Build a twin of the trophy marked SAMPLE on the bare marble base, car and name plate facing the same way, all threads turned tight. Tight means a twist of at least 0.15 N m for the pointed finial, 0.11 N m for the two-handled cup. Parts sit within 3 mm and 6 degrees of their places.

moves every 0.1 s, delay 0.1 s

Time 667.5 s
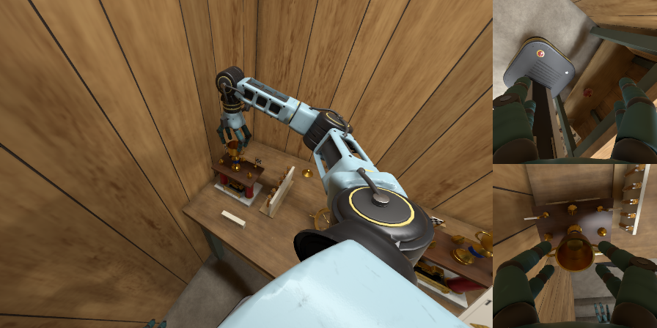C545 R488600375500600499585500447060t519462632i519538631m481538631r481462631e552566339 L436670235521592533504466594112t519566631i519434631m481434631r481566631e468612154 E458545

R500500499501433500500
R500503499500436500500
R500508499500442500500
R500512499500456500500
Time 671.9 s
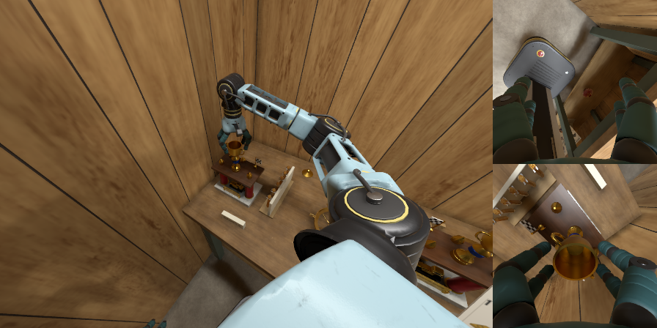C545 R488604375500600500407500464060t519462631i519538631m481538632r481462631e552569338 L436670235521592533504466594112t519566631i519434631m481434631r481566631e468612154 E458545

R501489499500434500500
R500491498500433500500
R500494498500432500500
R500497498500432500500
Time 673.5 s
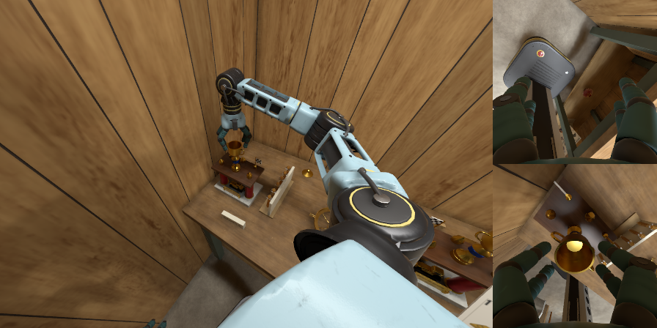C545 R488602375500600500596500528060t519462631i519538631m481538631r481462631e553565339 L436670235521592533504466594112t519566631i519434631m481434631r481566631e468612154 E458545

R500511498500484500500
hold
R500501499
hold
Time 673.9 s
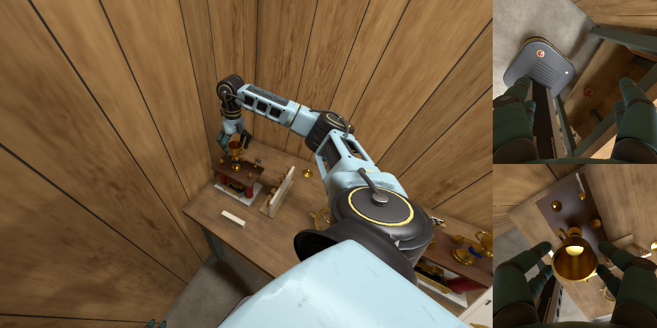C545 R489606375501600500585500552060t519462631i519538631m481538631r481462631e553566338 L436670235521592533504466594112t519566631i519434631m481434631r481566631e468612154 E458545

hold
R500499499501509500500
R500499499501521500500
R500499499500538500500
R500499499500552500500
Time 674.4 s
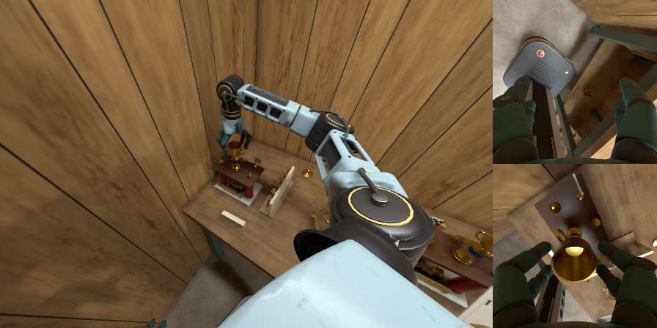C545 R488606375501600500589499545060t519462631i519538631m481538631r481462631e553566338 L436670235521592533504466594112t519566631i519434631m481434631r481566631e468612154 E458545

R500499499500561500500
R500500499500564500500
R500500499500565500500
R500500499500565500500
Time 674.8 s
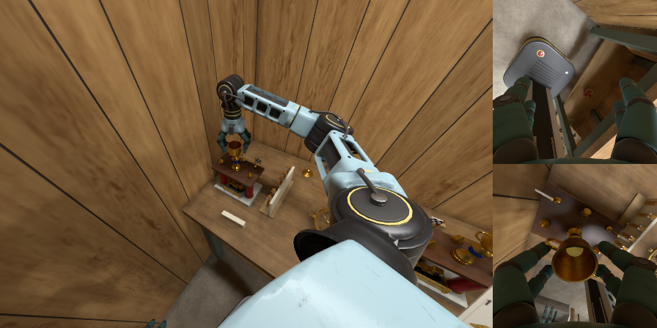C545 R488606375500600500598500483060t519461631i519538631m481538631r481462631e553567338 L436670235521592533504466594112t519566631i519434631m481434631r481566631e468612154 E458545

R500499499500566500500t500501500
R500499499500566500500
R500499498500566499500
R500499498500565499500
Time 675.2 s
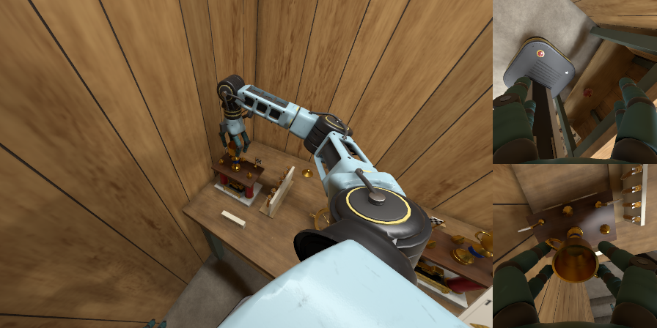C545 R488606375500600500559500419060t519462631i519538631m481538631r481462631e553568338 L436670235521592533504466594112t519566631i519434631m481434631r481566631e468612154 E458545

R500499498500565500500
R500499499500565500500
R501499499500565500500
R501499499500566500500e500500500
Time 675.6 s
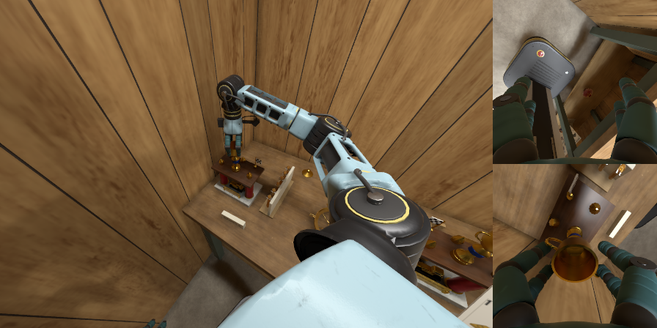C545 R488606375500600500488500401060t519462631i519538631m481538631r481462631e553569338 L436670235521592533504466594112t519566631i519434631m481434631r481566631e468612154 E458545

R500500499500566500500
R500499499500566500500
R500500499500565500500
R500499499500562500500
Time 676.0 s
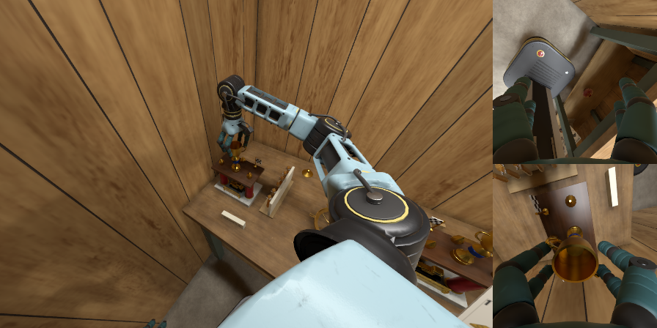C545 R488606375500600500422500437060t519462631i519538631m481538631r481462631e553570338 L436670235521592533504466594112t519566631i519434631m481434631r481566631e468612154 E458545

R500499499500544500500
hold
R500500498500508500500m500499500
Rm500499501
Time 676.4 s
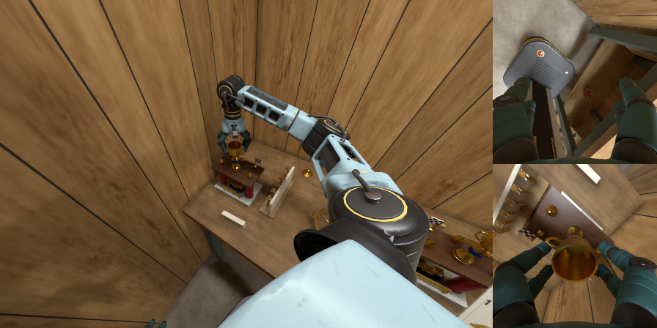C545 R488606375500600500401500488060t519462631i519538631m481538631r481462631e552570338 L436670235521592533504466594112t519566631i519434631m481434631r481566631e468612154 E458545

hold
R501499499
hold
hold
R501499499m500500499
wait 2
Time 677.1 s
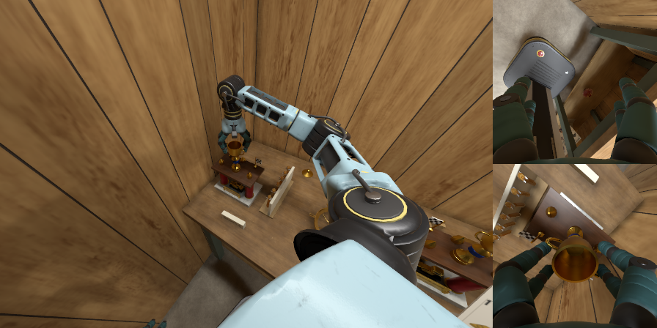C545 R489606375500600500401500490060t519462631i519538631m481538631r481462631e553570338 L436670235521592533504466594112t519566631i519434631m481434631r481566631e468612154 E458545

R501498499500494500500
R501497499500486500500
R500494499500472500500
R500492499500458500500
R500490498500446500500
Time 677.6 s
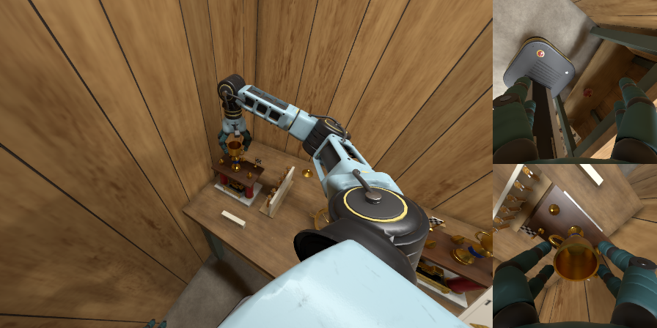C545 R489605375500600500403500476060t519462631i519538631m481538631r481462631e553570338 L436670235521592533504466594112t519566631i519434631m481434631r481566631e468612154 E458545

R500489498500438500500
R500489499500434500500
R500491499500433500500
R500494499500433500500
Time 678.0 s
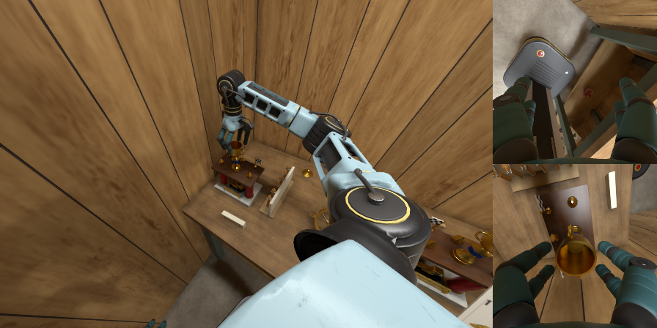C545 R489602375500600500439500421060t519462631i519538631m481538631r481462631e552568338 L436670235521592533504466594112t519566631i519434631m481434631r481566631e468612154 E458545

R500497498501432500500
R500498498501432500500
R500498498501432500500
R500499499500433500500
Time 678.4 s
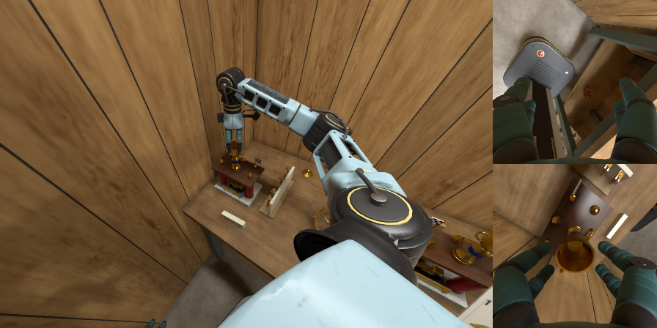C545 R489601375500600500513500401060t519462631i519538631m481538631r481462631e552567338 L436670235521592533504466594112t519566631i519434631m481434631r481566631e468612154 E458545

R500499499500433500500
R500499499500433500500
R500499499500433500500
R501499499500433500500
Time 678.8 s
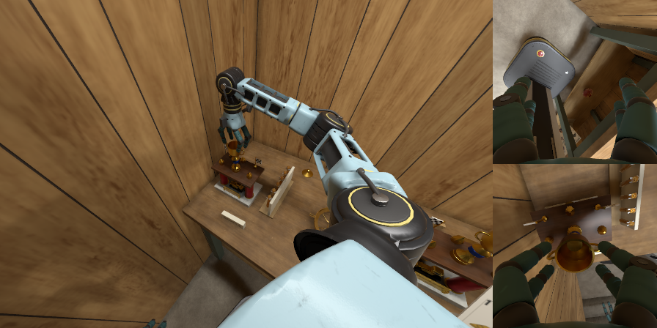C545 R489601375500600500579500439060t519462631i519538631m481538631r481462631e552566338 L436670235521592533504466594112t519566631i519434631m481434631r481566631e468612154 E458545

R501500499500433501500
R500503499500436501500
R500508498500442501500
R500513498500456500500
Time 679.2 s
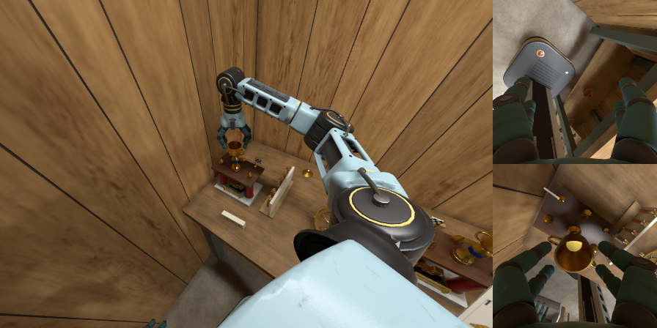C545 R489601375500600500599500511060t519462631i519538631m481538631r481462631e553565339 L436670235521592533504466594112t519566631i519434631m481434631r481566631e468612154 E458545

R500515498500470500500
R500511499500484500500
hold
hold
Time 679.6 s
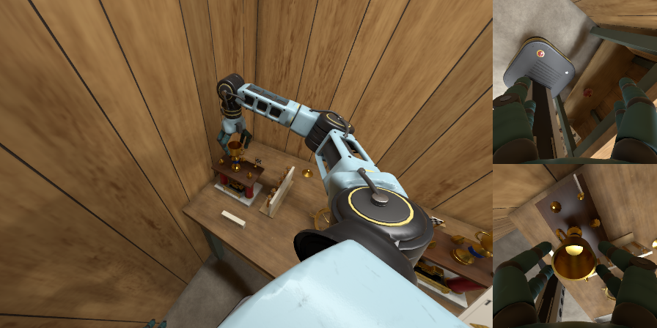C545 R489606375500600500586500551060t519462631i519538631m481538631r481462631e553566338 L436670235521592533504466594112t519566631i519434631m481434631r481566631e468612154 E458545

hold
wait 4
R499499498
hold
hold
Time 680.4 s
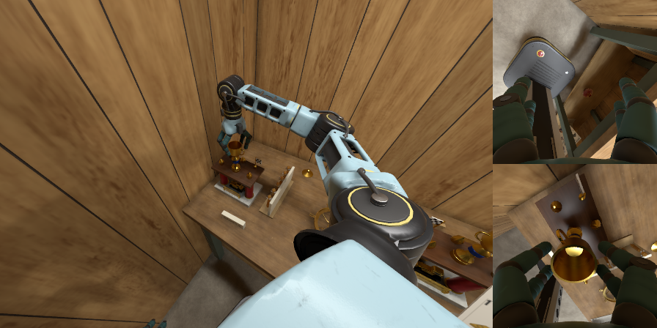C545 R488606375500600499585500552060t519462631i519538631m481538631r481462631e553567338 L436670235521592533504466594112t519566631i519434631m481434631r481566631e468612154 E458545

hold
R501499499501509500500
R501499499501521500500
R501499499500538500500
R500500499500552500500
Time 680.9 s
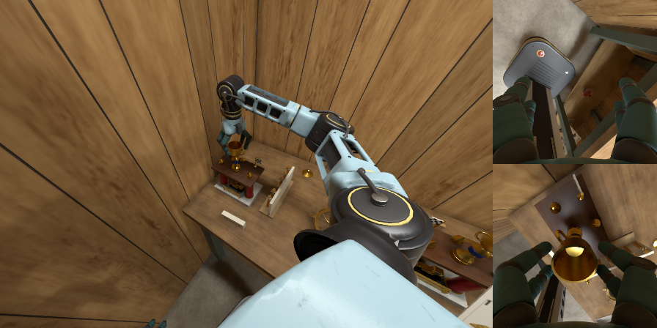C545 R488606375500600500589500545060t519462631i519538631m481538631r481462631e554567338 L436670235521592533504466594112t519566631i519434631m481434631r481566631e468612154 E458545

R500500499500561500500
R500500499500564500500
R500499499500565500500
R500499499500565500500
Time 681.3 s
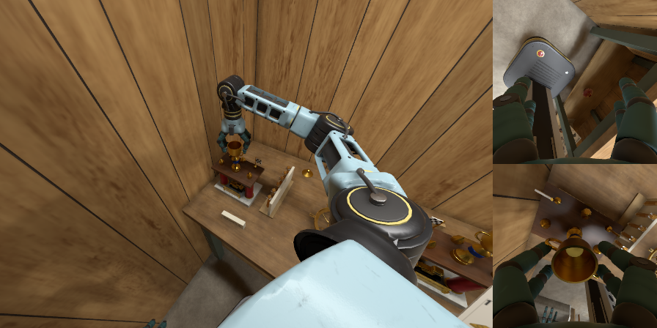C545 R488606375500600500598500482060t519462631i519538631m481538631r481462631e553567338 L436670235521592533504466594112t519566631i519434631m481434631r481566631e468612154 E458545

R500499499500566500500t500500501
R501499498500566499500
R501499498500566500500
R500499499500565500500
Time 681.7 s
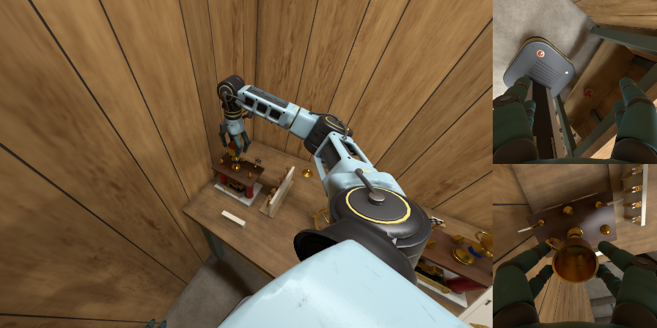C545 R488606375500600500559500419060t519462631i519538631m481538631r481462631e553568338 L436670235521592533504466594112t519566631i519434631m481434631r481566631e468612154 E458545

R500500499500565500500
R500500499500565500500
R500500499500566500500e499501500
R500499499500566500500
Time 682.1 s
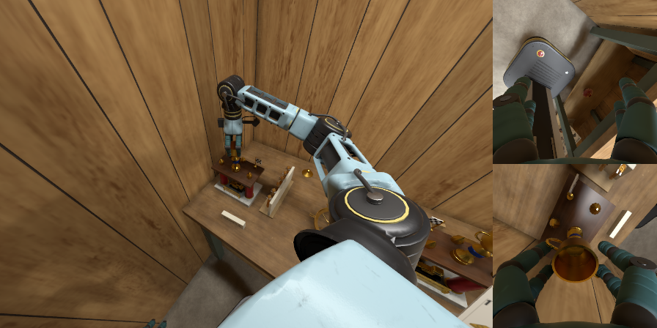C545 R488606375500600500487500401060t519462632i519538631m481538631r481462631e553569338 L436670235521592533504466594112t519566631i519434631m481434631r481566631e468612154 E458545

R500499499500565500500
R500499499500565500500
R500499498500565500500
R500499498499562500500m500500501
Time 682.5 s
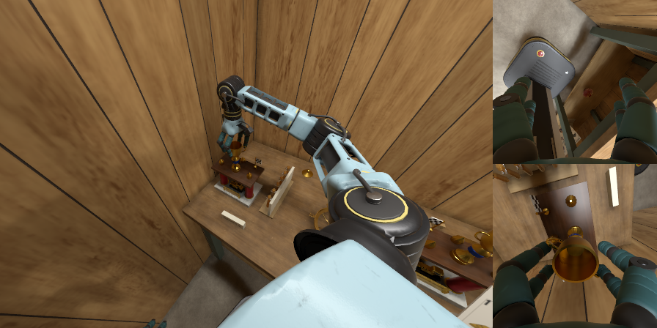C545 R488606375500600500423500437060t519462632i519538631m481538631r481462631e553570338 L436670235521592533504466594112t519566631i519434631m481434631r481566631e468612154 E458545

R500500498500544500500
R500500499500524500500
hold
hold
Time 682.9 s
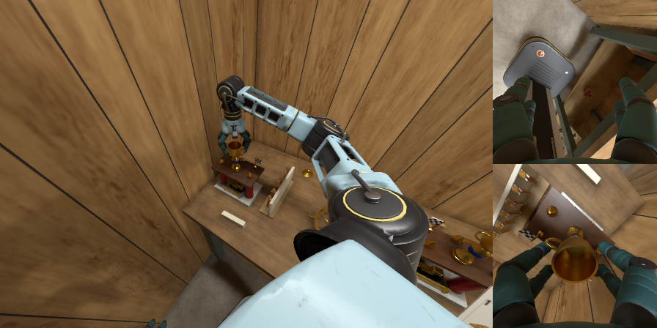C545 R488606375500600500401500488060t519462632i519538631m481539631r481462631e552571338 L436670235521592533504466594112t519566631i519434631m481434631r481566631e468612154 E458545

hold
hold
R501498499500494500500m500499499
R501496499500486500500
R501494499500472500500
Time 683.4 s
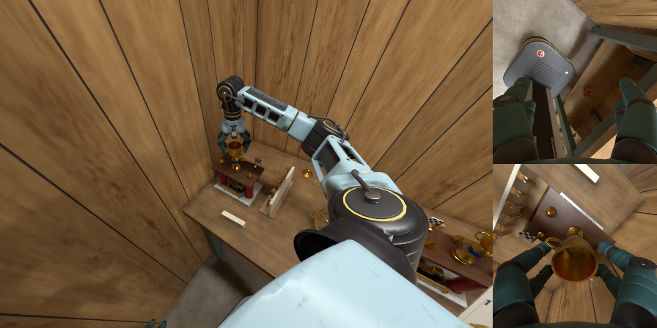C545 R488606375500600500401500489060t519462632i519538631m481538631r481462631e552571338 L436670235521592533504466594112t519566631i519434631m481434631r481566631e468612154 E458545

R500492499500458500500
R500490498500446500500
R500488498500438500500
R500489498500434500500
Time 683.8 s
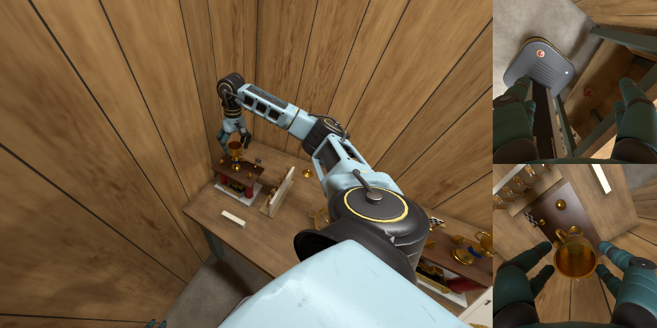C545 R488604375500600500414500449060t519462632i519538631m481537631r481462631e552570338 L436670235521592533504466594112t519566631i519434631m481434631r481566631e468612154 E458545

R500491499500433500500
R500494499500433500500
R500496499500432500500
R500498498500432500500
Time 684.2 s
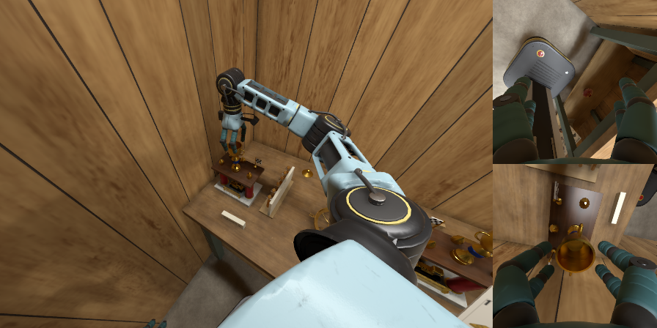C545 R488601375500600500473500404060t519462632i519538631m481537631r481462631e552568338 L436670235521592533504466594112t519566631i519434631m481434631r481566631e468612154 E458545

R500499498500432500500
R500499499500433501500
R501499499500433501500
R501499499501433501500
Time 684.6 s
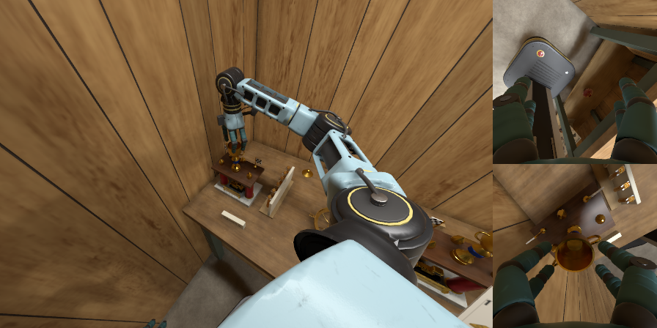C545 R488601375500600499549499413060t519462632i519538631m481537631r481462631e552567338 L436670235521592533504466594112t519566631i519434631m481434631r481566631e468612154 E458545

R501499499501433500500
R500499499501433500500
R500500498500433500500
R500504498500436500500
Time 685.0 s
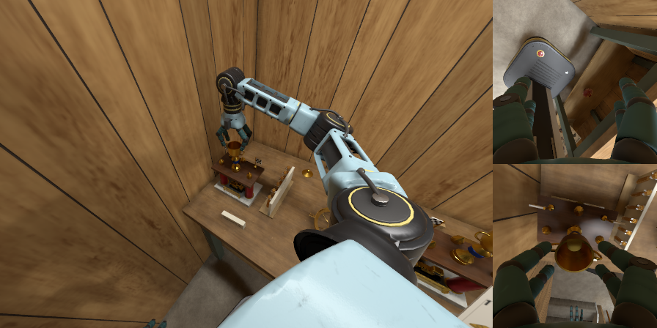C545 R489601375500600500596500473060t519462632i519538631m481537631r481462631e552566338 L436670235521592533504466594112t519566631i519434631m481434631r481566631e468612154 E458545

R500508498500442500500
R500512499500456500500
R500514499500470500500
R500511499500484501500
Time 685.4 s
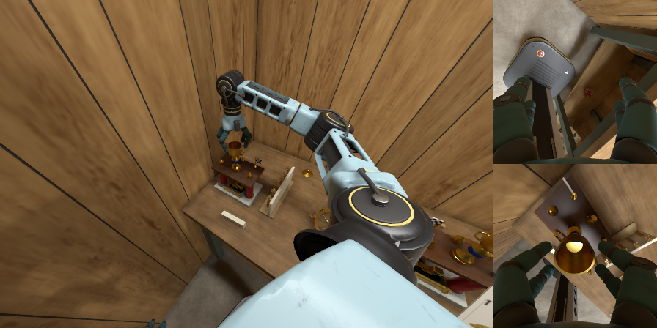C545 R488603375501600500592500540060t519462632i519538631m481537631r481462631e553566338 L436670235521592533504466594112t519566631i519434631m481434631r481566631e468612154 E458545

hold
hold
hold
hold
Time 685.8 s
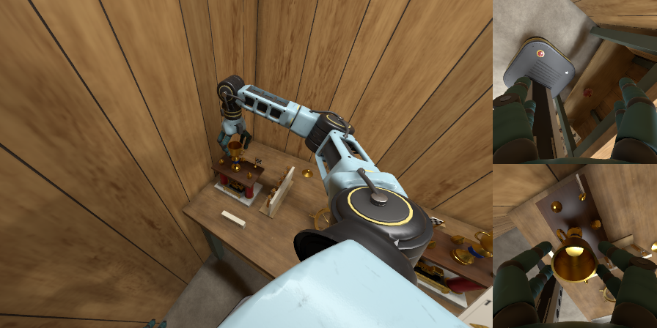C545 R488606375500600500585500552060t519462632i519538631m481537631r481462631e554567338 L436670235521592533504466594112t519566631i519434631m481434631r481566631e468612154 E458545

R500499499500509500500
R500499499500521500500
R500499499500538500500
R500499498500552499500
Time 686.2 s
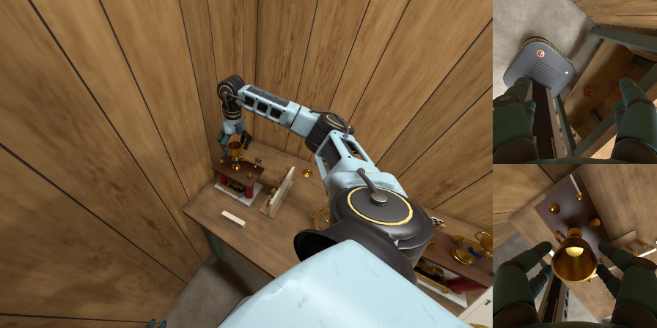C545 R488606375500600500591500540060t519462632i519538631m481537631r481462631e554567338 L436670235521592533504466594112t519566631i519434631m481434631r481566631e468612154 E458545

R500499498500561499500
R500499498500564499500
R500499499500565500500
R501500499500566500500
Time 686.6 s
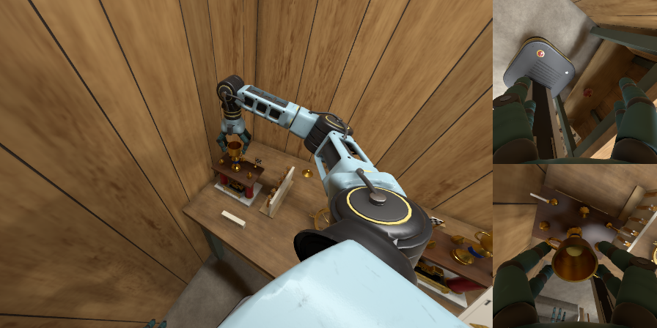C545 R488606375500600500596500473060t519462632i519538631m481538631r481462631e553568338 L436670235521592533504466594112t519566631i519434631m481434631r481566631e468612154 E458545

R501500499500566500500
R501500499500566499500
R500499499500565499500t500500499
R500499499500565500500
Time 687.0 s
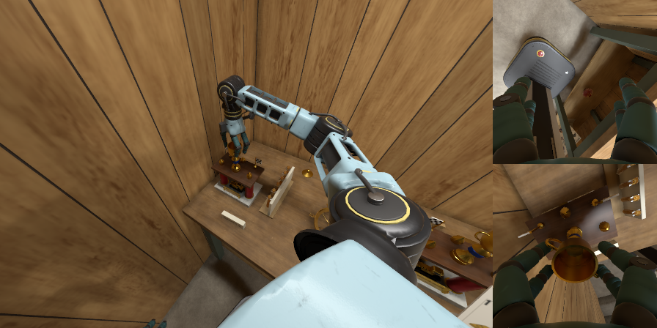C545 R489606375500600500551500414060t519462632i519538631m481538631r481462631e553569338 L436670235521592533504466594112t519566631i519434631m481434631r481566631e468612154 E458545

R500499499500565500500e500500500
R500499498500566500500
R500499498500566500500
R500499498500566500500
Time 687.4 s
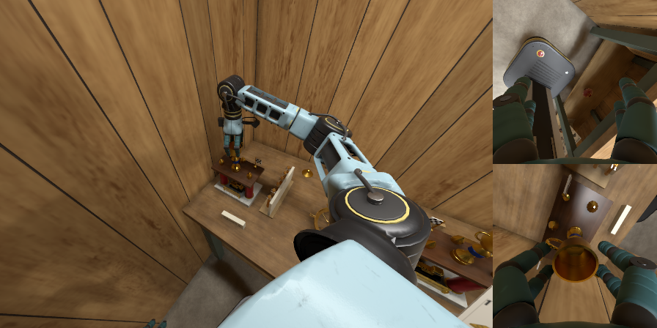C545 R488606375500600500478500403060t518462631i519538631m481538631r481462631e553569338 L436670235521592533504466594112t519566631i519434631m481434631r481566631e468612154 E458545

R500499499500565500500
R500499499500565500500
R500500499500565500500
R500500499500562500500
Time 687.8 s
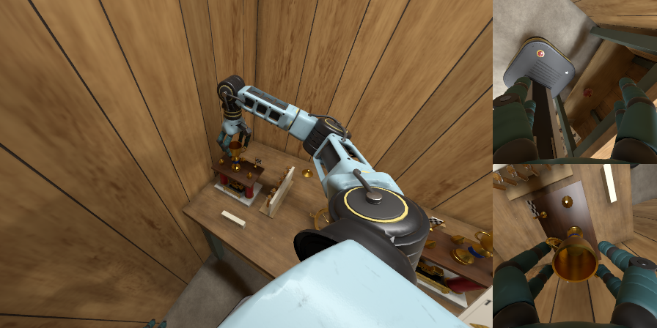C545 R488606375500600500417500445060t519462631i519538631m481538631r481462631e553570338 L436670235521592533504466594112t519566631i519434631m481434631r481566631e468612154 E458545

R500500499500544500500m500500501
R500499499500524500500
hold
hold
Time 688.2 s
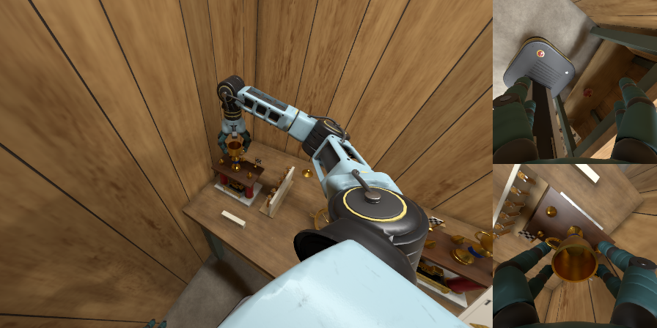C545 R488606375500600500401500490060t519462631i519538631m481538631r481462631e552571338 L436670235521592533504466594112t519566631i519434631m481434631r481566631e468612154 E458545

hold
hold
R501498499500494500500
R501497499500486500500
R501495499500472500500
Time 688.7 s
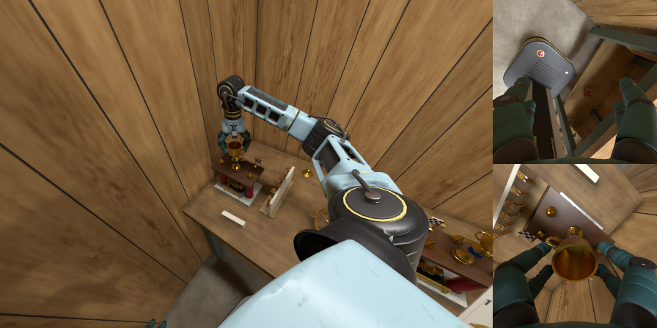C545 R488606375500600500401500487060t519462631i519538631m481538631r481462631e552571338 L436670235521592533504466594112t519566631i519434631m481434631r481566631e468612154 E458545

R500493498500458500500
R500490498500446500500
R500489498500438500500
R500489499500434500500
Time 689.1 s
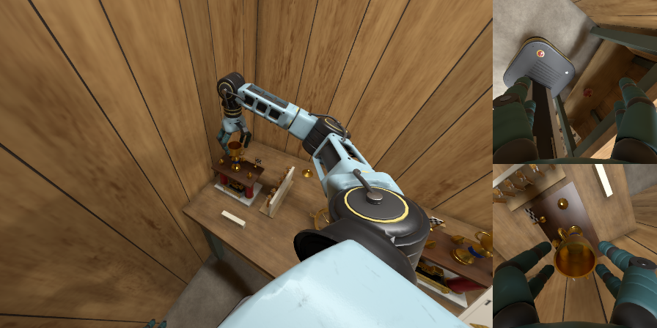C545 R488604375500600500418500442060t519462631i519538631m481538631r481462631e552570338 L436670235521592533504466594112t519566631i519434631m481434631r481566631e468612154 E458545

R500491499500433500500
R500494498500433500500
R500497498501433500500
R500499498501432500500
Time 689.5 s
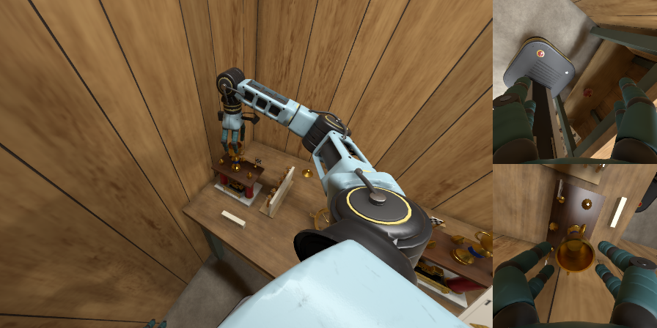C545 R488601375500600499482499402060t519462631i519538631m481538631r481462631e552568338 L436670235521592533504466594112t519566631i519434631m481434631r481566631e468612154 E458545

R500499499501432500500
R501499499500432500500
R501499499500433500500
R501499499500433500500
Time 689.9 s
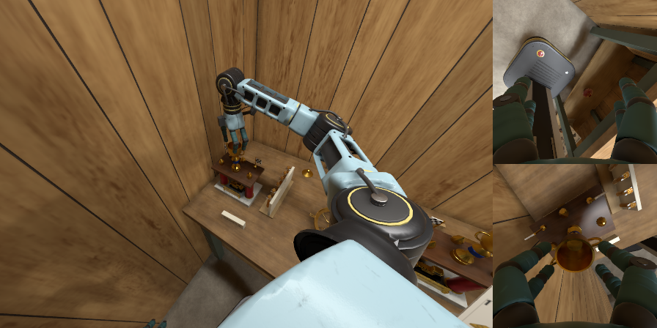C545 R489601375500600500557500418060t519462631i519538631m481538631r481462631e552567338 L436670235521592533504466594112t519566631i519434631m481434631r481566631e468612154 E458545

R500499499500432500500
R500499498500432500500
R500500498500433501500
R500503498500437501500
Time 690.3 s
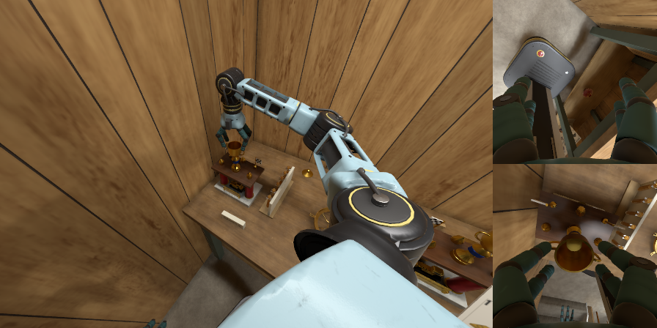C545 R489601375501600500598499483060t519462631i519538631m481538631r481462631e552566339 L436670235521592533504466594112t519566631i519434631m481434631r481566631e468612154 E458545

R500507499500443501500
R500512499501456500500
R500515499501470500500
R500511499500484500500
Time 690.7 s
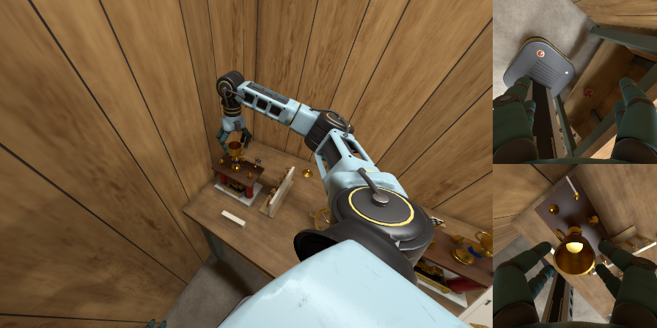C545 R488604375500600500590500544060t519462631i519538631m481538631r481462631e553566338 L436670235521592533504466594112t519566631i519434631m481434631r481566631e468612154 E458545

R501505499500493500500
hold
R500500498
hold
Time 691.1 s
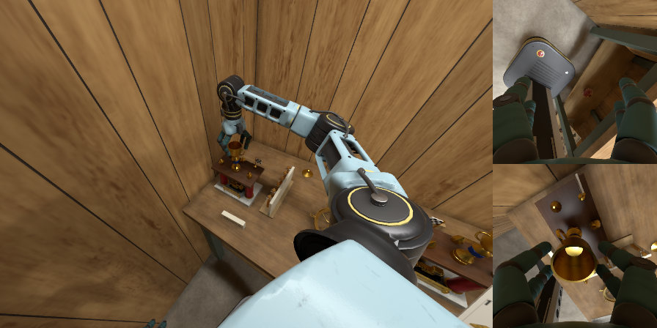C545 R489606375500600500585500552060t519462631i519538631m481538631r481462631e554567338 L436670235521592533504466594112t519566631i519434631m481434631r481566631e468612154 E458545

hold
hold
R500499499500510500500
R500499499500521500500
R500499499500538500500
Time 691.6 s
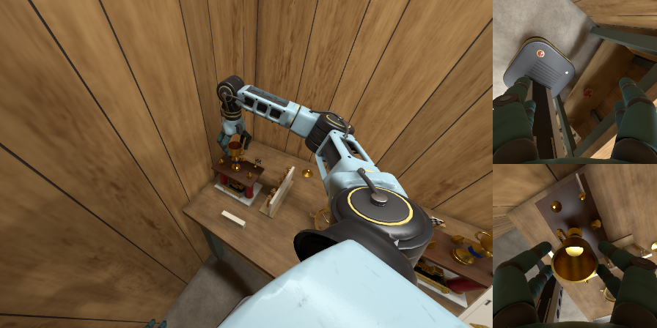C545 R488606375500600500586500550060t519462631i519538631m481538631r481462631e554567338 L436670235521592533504466594112t519566631i519434631m481434631r481566631e468612154 E458545

R500499499500552500500
R500499499500561500500
R500499499500564500500
R500499499500565500500
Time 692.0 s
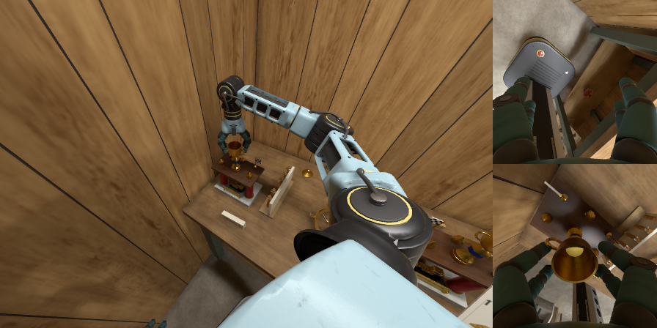C545 R488606375500600500600500500060t518462631i519538631m481538631r481462631e553567338 L436670235521592533504466594112t519566631i519434631m481434631r481566631e468612154 E458545

R500499499500565500500
R500500498500565500500
R500500498500565499500
R500499498500566499500
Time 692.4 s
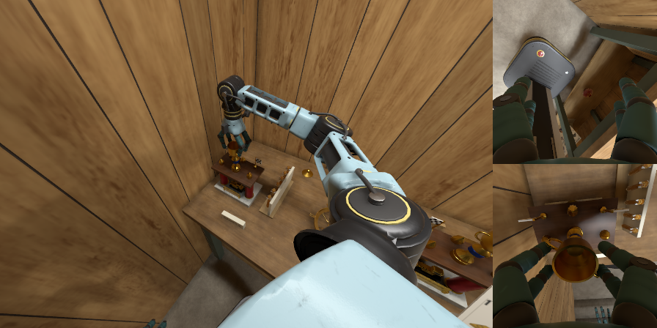C545 R488606375500600500573500432060t518462631i519538631m481538632r481462631e553568338 L436670235521592533504466594112t519566631i519434631m481434631r481566631e468612154 E458545

R500499499500566500500
R500499499500566500500
R500499499500565500500e500500500
R500499499500565500500m500500499
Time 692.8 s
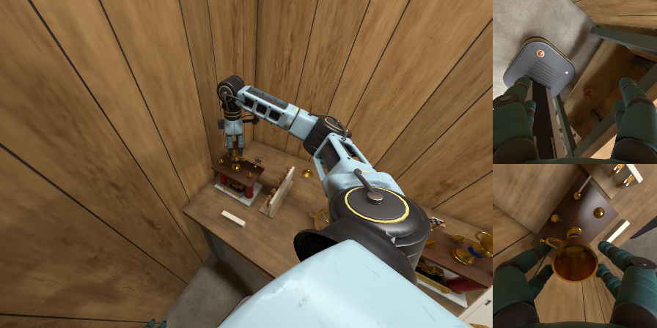C545 R488606375500600500506500400060t518462631i519538631m481538632r481462631e553569338 L436670235521592533504466594112t519566631i519434631m481434631r481566631e468612154 E458545

R500499499500565500500
R500499499500565500500
R500499498500565500500
R500500499500566500500
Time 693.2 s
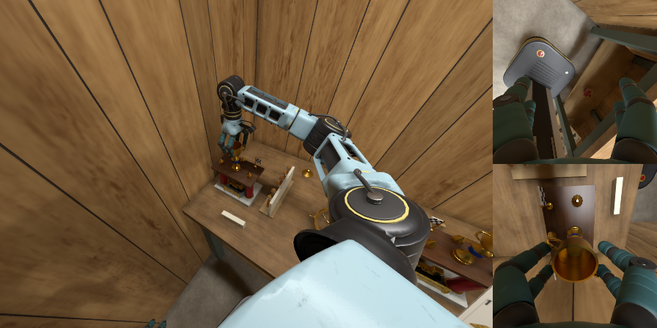C545 R488606375500600500436500424060t518462631i519538631m481538631r481462631e553569338 L436670235521592533504466594112t519566631i519434631m481434631r481566631e468612154 E458545

R500500498500562500500
R500499499500545500500
hold
R501499499
